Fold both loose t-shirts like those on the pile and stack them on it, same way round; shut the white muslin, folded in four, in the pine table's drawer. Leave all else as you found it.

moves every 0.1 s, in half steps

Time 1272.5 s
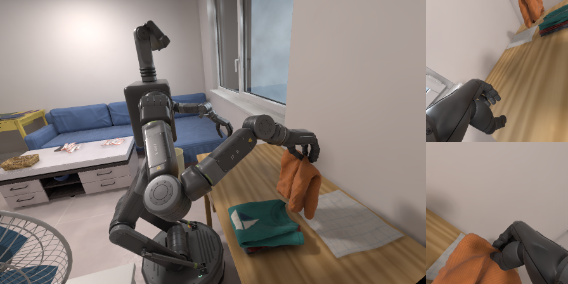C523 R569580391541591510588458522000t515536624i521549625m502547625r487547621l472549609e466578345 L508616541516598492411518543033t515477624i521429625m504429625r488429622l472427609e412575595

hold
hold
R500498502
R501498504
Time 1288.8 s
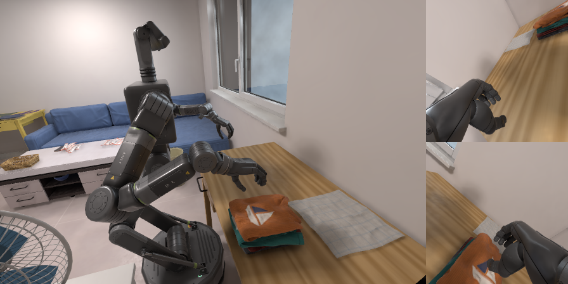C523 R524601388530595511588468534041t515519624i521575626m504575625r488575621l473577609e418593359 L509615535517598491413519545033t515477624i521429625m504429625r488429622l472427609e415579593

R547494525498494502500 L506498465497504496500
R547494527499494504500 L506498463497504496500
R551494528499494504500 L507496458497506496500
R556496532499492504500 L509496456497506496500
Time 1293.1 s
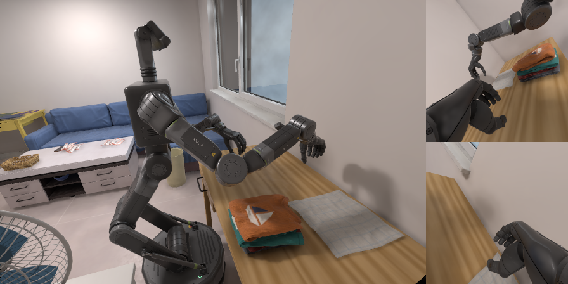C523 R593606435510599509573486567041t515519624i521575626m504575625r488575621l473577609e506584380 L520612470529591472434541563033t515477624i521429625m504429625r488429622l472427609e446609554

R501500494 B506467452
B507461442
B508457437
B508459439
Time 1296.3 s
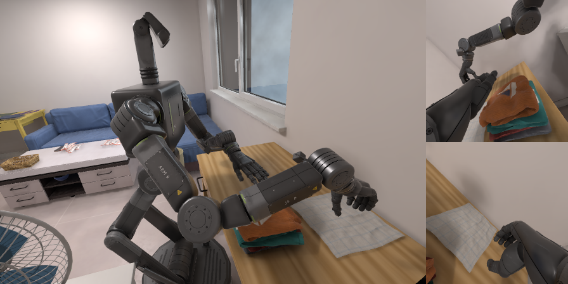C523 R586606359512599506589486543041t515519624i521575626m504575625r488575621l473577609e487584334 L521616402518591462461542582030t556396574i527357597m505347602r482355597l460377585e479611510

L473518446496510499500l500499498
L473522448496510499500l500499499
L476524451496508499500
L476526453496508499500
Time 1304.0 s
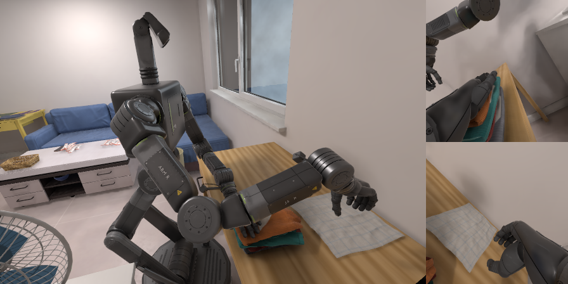C523 R586606360512599506589486543041t515519624i521575626m504575625r488575621l473577609e487584334 L512649381514589456472546584030t555396574i527356597m505347602r483355597l460377585e474615497

Ll501501501
Lr499500500l501500500
Ll501500500
hold
Ll500501501
Lr500500501
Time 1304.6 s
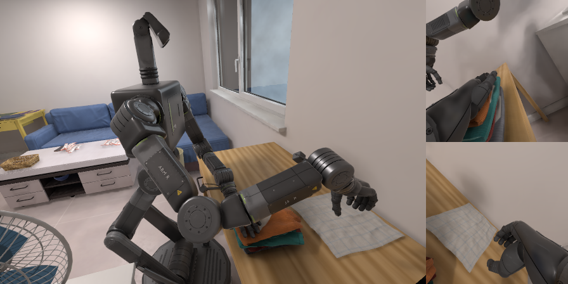C523 R586606360512599506589486543041t515519624i521575626m504575625r488575621l473577609e487584334 L512649381514589456472546584030t555396574i527356597m505347602r482355597l460377585e474615497

hold
Li501500501
Lr501500500
Lr500499499
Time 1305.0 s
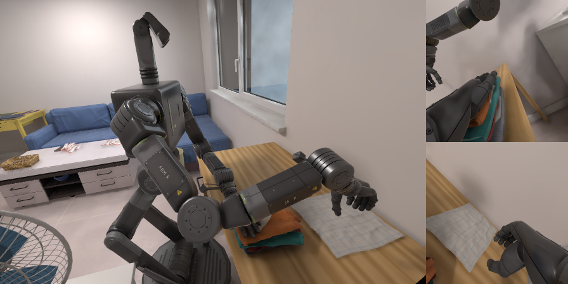C523 R586606360512599506589486543041t515519624i521575626m504575625r488575621l473577609e487584334 L512649381514589456472546584030t555396574i527356597m505347602r482355597l460377586e474615497

Li500501500r500499498
Li500500499
Li500501500r500499498l500500499
hold
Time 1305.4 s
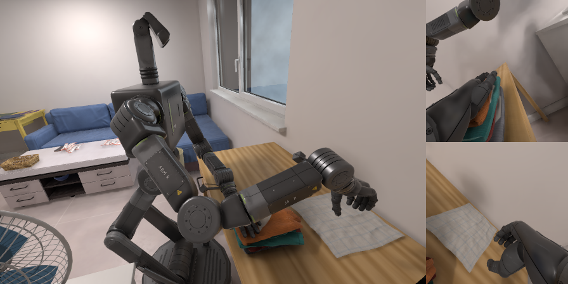C523 R586606360512599506589486543041t515519624i521575626m504575625r488575621l473577609e487584334 L512649381514589456472546584030t555396574i527357596m505347602r482356598l460377585e474615497

Lr500499497
Li499500500
L500502502r500498497l500500501
L500504502r500498496
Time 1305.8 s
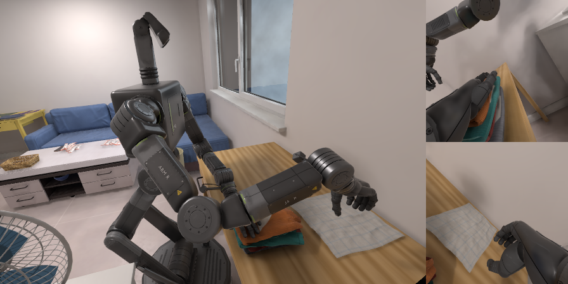C523 R586606360512599506589486543041t515519624i521575626m504575625r488575621l473577609e487584334 L512649381514589456472546584029t555396574i526357597m505347602r482356599l460377585e474615497

L500506502t501500500r500497495
L498508502r500497494
L498510502r499496493
L498512502i500500501r499495491
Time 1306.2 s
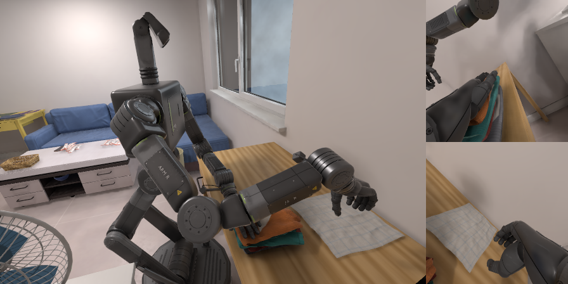C523 R586606360512599506589486543041t515519624i521575626m504575625r488575621l473577609e487584334 L512650381515588456473547584030t556396574i526357596m505347602r482354596l460377585e474615497

L500512502r499494489
L500512502r499495489
Lr499496490
Lt499500500r500500497l500501501
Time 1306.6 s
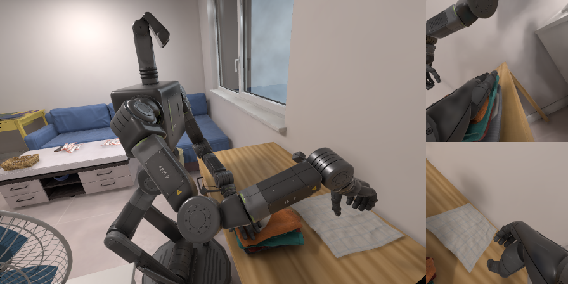C523 R586606360513599506589486543041t515519624i521575626m504575625r488575621l473577609e487584334 L512651381515588456473547584030t556396574i526356596m505346601r481349586l460376584e474615497

Lm499501501r501503505
Lr501505509l500502501
Li501502502m500501502r501504508
Lr500502504l500502502
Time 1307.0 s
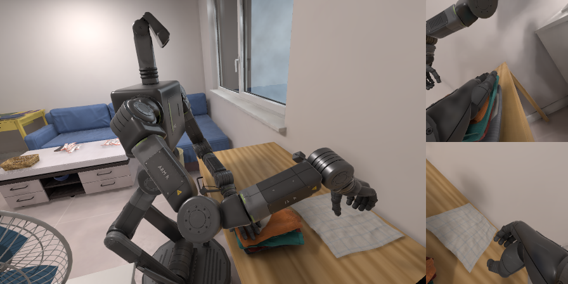C523 R586606360513599506589486543041t515519624i521575626m504575625r488575621l473577609e487584334 L512651381515588456473547584030t555396574i527356597m504346601r482352593l460377584e474615497

Lm500501502r500503505
Lr500504505
Lr501504505
Lr501503504
Lr501503503
Li500501501
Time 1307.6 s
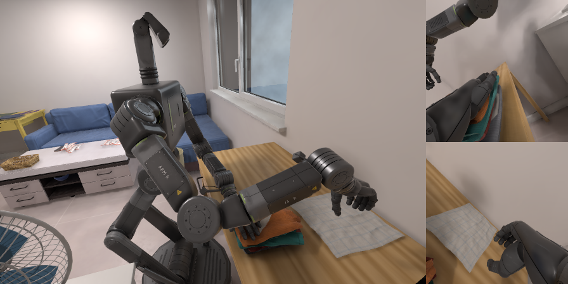C523 R586606360513599506589486543041t515519624i521575626m504575625r488575621l473577609e487584334 L512651381515588455473547584030t555396574i527357597m504347602r482355598l460378585e474615497

Lt499499500
Lt498499500
Lt497499500
Lm500501500r501501502
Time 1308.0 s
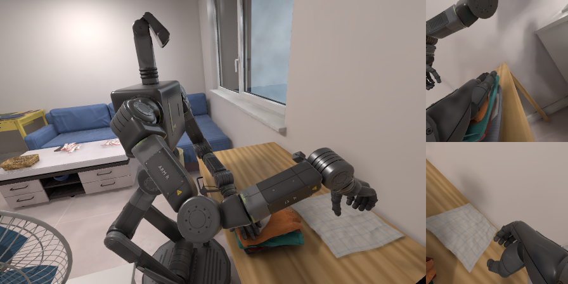C523 R586606360513599506589486543041t515519624i521575626m504575625r488575621l473577609e487584334 L512651381515588455473547584029t553395574i527357597m504347602r482356598l460378585e474615497

Lt499500500l499500501
hold
Li499501501
Ll500501501
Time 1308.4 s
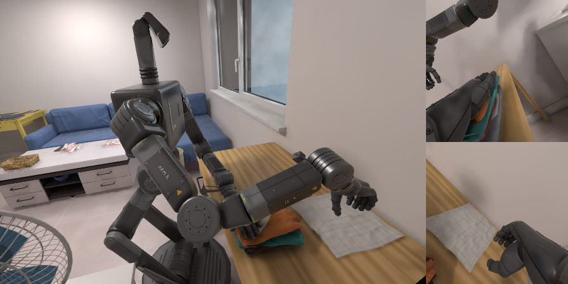C523 R586606360513599506589486543041t515519624i521575626m504575625r488575621l473577609e487584334 L512651381515588455473547584029t552395574i527357597m504347602r482355598l459377585e474615497

Lt499500500l500500499
Lr500502501
Ll500500499
Lt499499500l500499499
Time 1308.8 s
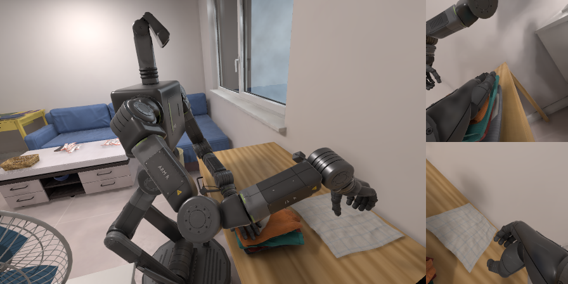C523 R586606360513599506589486543041t515519624i521575626m504575625r488575621l473577609e487584334 L512651381515588455473547584028t552395574i526357597m504347602r482356598l460378586e474615497

Lt499499500l500499498
Lt499500500i500501502m501500500l500498497
Lt500501500l500499497
Lt501501500r501501502l500499498
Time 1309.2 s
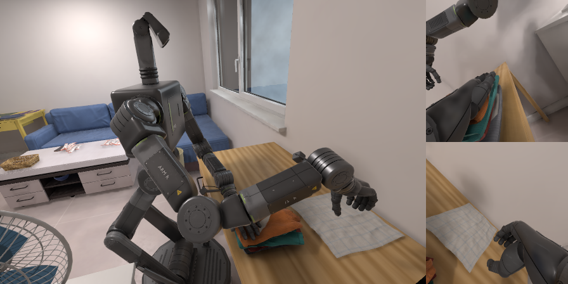C523 R586606360513599506589486543041t515519624i521575626m504575625r488575621l473577609e487584334 L512651381515588455473547584028t551395574i526356597m504347602r482356597l460377586e474615497

Lt501500500l500499497
Li501501501l500499497
Lm500500501l500499496
Ll500498495
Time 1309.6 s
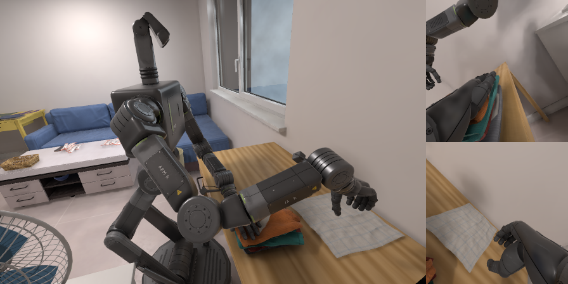C523 R586606360513599506589486543041t515519624i521575626m504575625r488575621l473577609e487584334 L512651381515588455473547584029t552395574i527357597m505346601r483355597l460376585e474615497

Ll500497494
Li500501501l500499497
Lr500502502
Ll499501501
Ll499501502
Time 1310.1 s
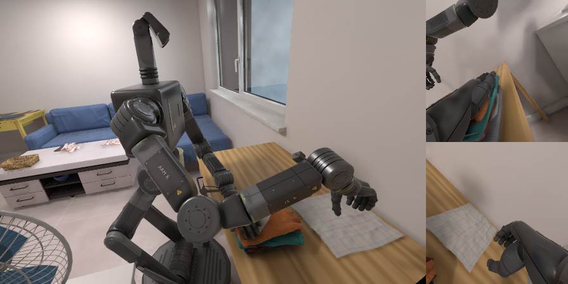C523 R586606360513599506589486543041t515519624i521575626m504575625r488575621l473577609e487584334 L512651381515588456473547584029t552395574i527356597m505346602r483355597l460375580e474615497

hold
Ll500502503
Li499501501m499501501l500502503
Ll500502504
Ll500503504
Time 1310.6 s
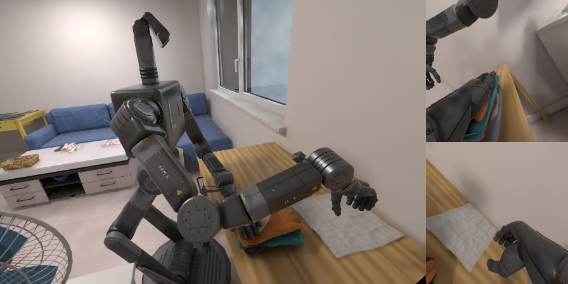C523 R586606360513599506589486543041t515519624i521575626m504575625r488575621l473577609e487584334 L512651381515588455473547584029t552395574i526356597m504347602r482355597l460376583e474615497

Ll501502504
hold
L498502502
L498494502i500502501m500501500
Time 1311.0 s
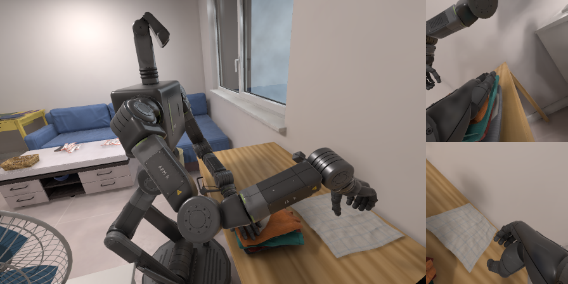C523 R586606360513599506589486543041t515519624i521575626m504575625r488575621l473577609e487584334 L512651381515588456473547584028t552395574i526356597m504347602r482355597l460377586e474615497

L498486502l500501500
L499480504m501500500l500501500
L501476504i501500500
L500472502t501500500i501501501m500499500r500500501
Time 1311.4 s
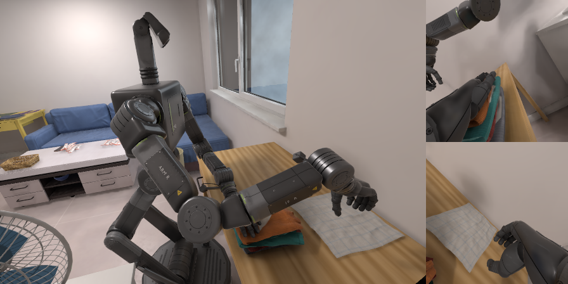C523 R586606359512599506589486543041t515519624i521575626m504575625r488575621l473577609e487584334 L512648382515589456472546584028t552395574i526358597m504347602r483356599l460378586e474615497

L498472500t503501500i500500501r500499499l500499499
L498470500t503501500i500499500
L500470502r500498497
L502470502i500499499r500497497
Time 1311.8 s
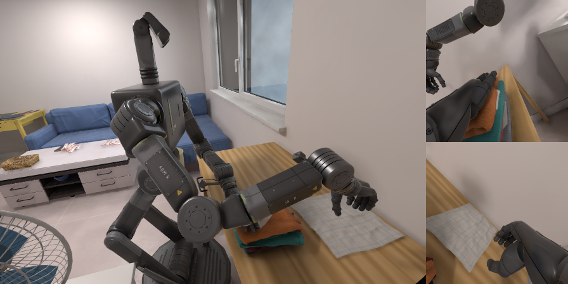C523 R586606360512599506589486543041t515519624i521575626m504575625r488575621l473577609e487584334 L512642381514589456472546584029t555396574i527357597m504346602r483358601l460378585e475615497

L507474503t501500500r500497497
L515474506r500498497
L524474508r500498498
L532476509
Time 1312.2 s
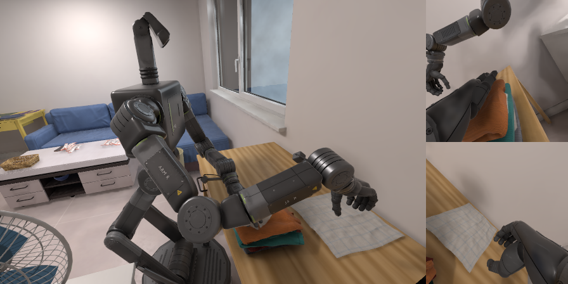C523 R586606360512599506589486543041t515519624i521575626m504575625r488575621l473577609e487584334 L515637382514589456472546584030t556396574i527357597m504346602r483356599l460378585e478614498

L534482511t501500500r500499498
L534490511r499498498
L534498511
L536504510r500499498
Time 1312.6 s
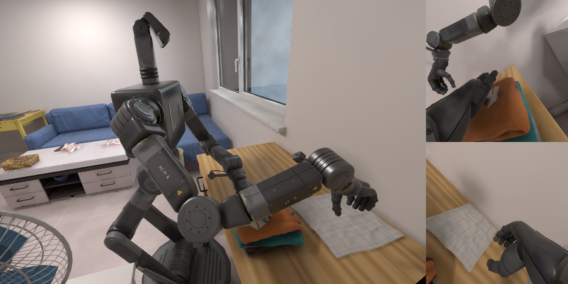C523 R586606360512599506589486543041t515519624i521575626m504575625r488575621l473577609e487584334 L522635384514589456472546584030t557396574i527357597m504346602r482355598l460378585e484611499

L536510512t499500500r500498498
L534514511
L524516508r500498497
L513518506r500498498
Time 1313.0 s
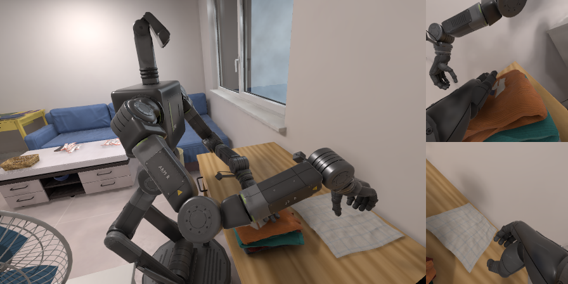C523 R586606360512599506589486543041t515519624i521575626m504575625r488575621l473577609e487584334 L529638386514589456472546584030t556396574i527357597m504346602r482355598l460378585e489608500

L505520503
L500522502r500499498
L498524502r500498498
L498524502
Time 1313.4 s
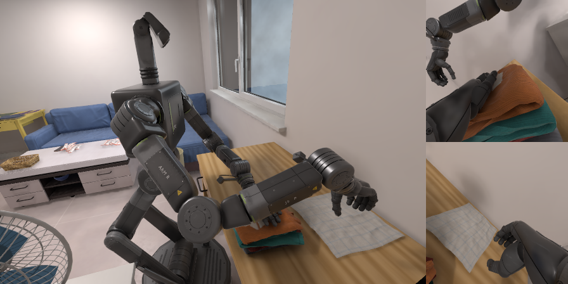C523 R586606360512599506589486543041t515519624i521575626m504575625r488575621l473577609e487584334 L530643386514589456472546584030t556396574i527357597m504346602r483356599l460378585e489608500

L498524502r500499498
L498524502r500498498
L498524502
L498522502r500499498
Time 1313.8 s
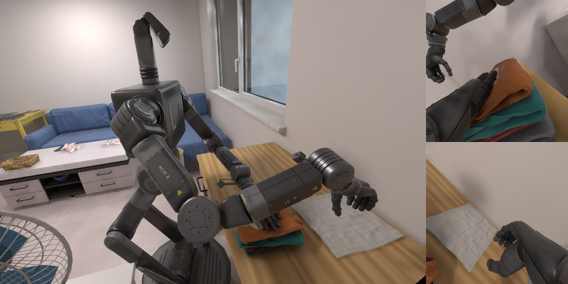C523 R586606360512599506589486543041t515519624i521575626m504575625r488575621l473577609e487584334 L530648386514589456472546584030t556396574i527357597m504346602r483355598l460378585e489608500

L498518502r499498497
Lr499498497
Lt500500501r499498497
L496504503r499498496
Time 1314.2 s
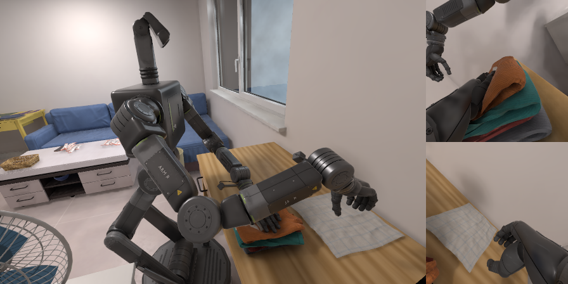C523 R586606360512599506589486543041t515519624i521575626m504575625r488575621l473577609e487584334 L530650386514588456472547584030t555396574i527356596m504346602r482355598l460377585e489608500

Lr499498496
Lr499498496
Lt501501500m501501500r500498495
Lr500497493
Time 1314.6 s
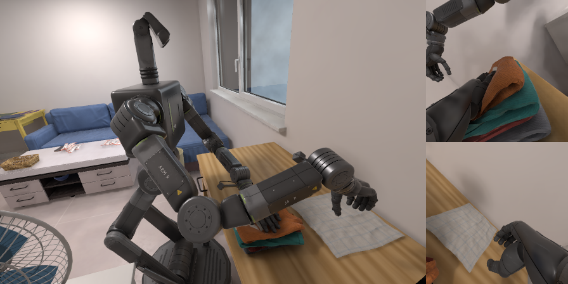C523 R586606360512599506589486543041t515519624i521575626m504575625r488575621l473577609e487584334 L530650386515588456472547584030t555396574i527356596m504347602r482354597l460377585e489608500

L498504502m501501499r499496492
Lt501500501r500499497
Lr500502504
Li500501501m500501502r501504507
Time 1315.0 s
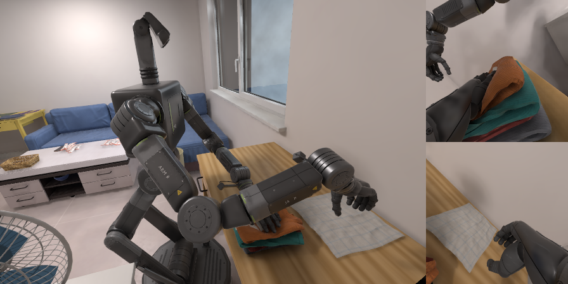C523 R586606360512599506589486543041t515519624i521575626m504575625r488575621l473577609e487584334 L530650386514589456472547584030t556396574i527356596m505347601r482352592l460377585e489608500

L498496502m500502503
L498488502
L498482502m500499500r500501502
L498478502l499500501
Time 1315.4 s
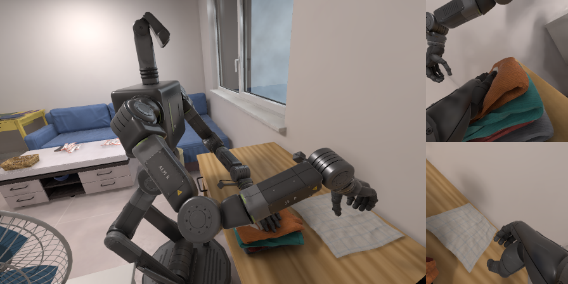C523 R586606360512599506589486543041t515519624i521575626m504575625r488575621l473577609e487584334 L530648386514589456472546584029t556396575i527357597m505348603r482355597l460377585e489608500

L498474502
L498472502i500499500l500500501
L498472502l500500499
L498474502r500500499l500499498
